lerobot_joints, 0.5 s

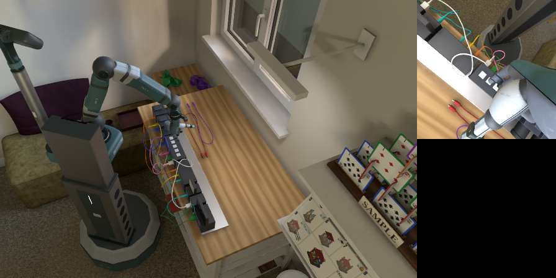R joints 68 14 120 42 166, 222 -428 1037, 38 -55 -74, -44 60 -67, 72, tips 15 -12 123, 15 105 124, 6 44 74. Torso joints 679. Base. Camera -917 -792 2351, 65 13 -75, 24 -97 4
{"j1.pos": 68.5, "j2.pos": 13.7, "j3.pos": 119.6, "j4.pos": 41.5, "j5.pos": 166.0, "grip.pos": 75, "thumb_x.pos": 15.2, "thumb_y.pos": -12.4, "thumb_z.pos": 122.9, "index_x.pos": 15.2, "index_y.pos": 105.4, "index_z.pos": 123.6, "middle_x.pos": 6.1, "middle_y.pos": 43.9, "middle_z.pos": 73.9, "t1.pos": 679.3, "forward.pos": 0.0, "left.pos": 0.0, "turn_left.pos": 0.0}

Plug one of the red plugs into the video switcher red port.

{"j1.pos": 66.5, "j2.pos": 29.6, "j3.pos": 105.4, "j4.pos": 49.8, "j5.pos": 166.3, "grip.pos": 43, "thumb_x.pos": 15.4, "thumb_y.pos": 9.7, "thumb_z.pos": 124.9, "index_x.pos": 15.2, "index_y.pos": 81.2, "index_z.pos": 125.6, "middle_x.pos": 6.6, "middle_y.pos": 43.8, "middle_z.pos": 73.2, "t1.pos": 679.4, "forward.pos": 0.0, "left.pos": 0.0, "turn_left.pos": 0.0}
